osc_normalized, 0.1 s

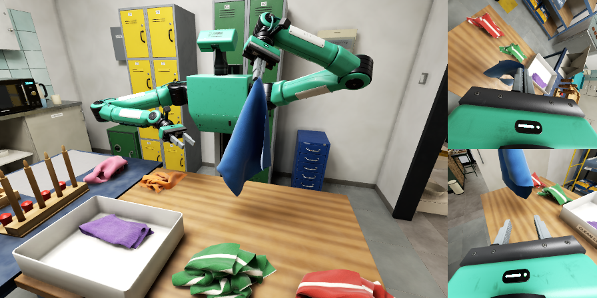R 450 -29 207, 39 86 -34, 92 -39 8, 50. L 518 254 476, 71 1 -70, 41 -82 40, 2. Base. Camera 1189 341 516, -89 -26 -38, -28 96 0

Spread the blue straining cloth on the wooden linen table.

[0.000, 0.000, 0.000, 0.000, 0.000, 0.000, 0.09, 0.000, 0.000, 0.000, 0.000, 0.000, 0.000, 1.00, 0.000, 0.000, 0.000]
